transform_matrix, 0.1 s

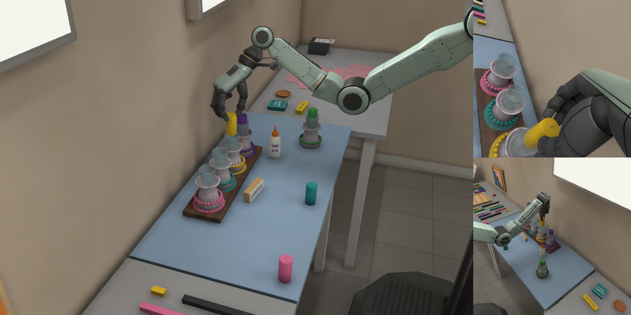R 754 161 1051, 0 0 -100, 63 78 0, 28, tips 19 33 148, 31 79 150, 8 80 150, -13 52 68. Base. Camera 151 1353 1699, 38 -77 -52, -90 -44 -1
matrix: -0.779 0.627 -0.002 0.754 0.627 0.779 0.001 0.161 0.002 -0.001 -1.000 1.051; gripper: 0.028; thumb: 0.019 0.033 0.148; index: 0.031 0.079 0.150; middle: 0.008 0.080 0.150; ring: -0.013 0.052 0.068
base: 0.000 0.000 0.000

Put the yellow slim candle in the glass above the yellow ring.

matrix: -0.779 0.626 -0.002 0.753 0.626 0.779 0.001 0.161 0.002 0.000 -1.000 1.041; gripper: 0.013; thumb: 0.020 0.042 0.146; index: 0.030 0.075 0.149; middle: 0.008 0.075 0.148
